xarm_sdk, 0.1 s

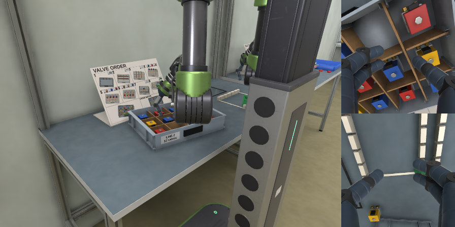R 286 -512 152, 0 0 -100, -100 0 0, 44, tips 0 -31 146, 12 30 147, -12 30 147. L 295 119 106, 2 4 -100, 67 74 4, 41, tips 0 30 145, 12 -29 146, -12 -29 147. Base. Camera -367 733 512, 66 -63 -41, -69 -73 1
right.set_servo_cartesian([286.4, -512.4, 152.0, 179.9, -0.1, -90.0])
right.set_gripper_position(293)
right.move_thumb(0.0, -30.7, 145.7)
right.move_index(11.5, 29.6, 146.8)
right.move_middle(-11.5, 30.1, 146.9)
left.set_servo_cartesian([294.7, 119.4, 106.4, 177.8, -0.6, 137.8])
left.set_gripper_position(279)
left.move_thumb(0.0, 29.6, 145.4)
left.move_index(11.5, -29.0, 146.4)
left.move_middle(-11.5, -28.9, 146.6)
base.move(0.0, 0.0, 0.0)

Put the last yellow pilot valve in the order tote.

right.set_servo_cartesian([286.8, -512.7, 151.7, 179.9, -0.1, -90.0])
right.set_gripper_position(291)
right.move_thumb(0.0, -30.2, 145.7)
right.move_index(11.5, 29.8, 146.8)
right.move_middle(-11.5, 29.4, 147.2)
left.set_servo_cartesian([317.3, 50.0, 106.0, 178.3, -0.7, 133.8])
left.set_gripper_position(281)
left.move_thumb(0.0, 29.5, 145.4)
left.move_index(11.5, -28.7, 146.4)
left.move_middle(-11.5, -29.0, 146.5)
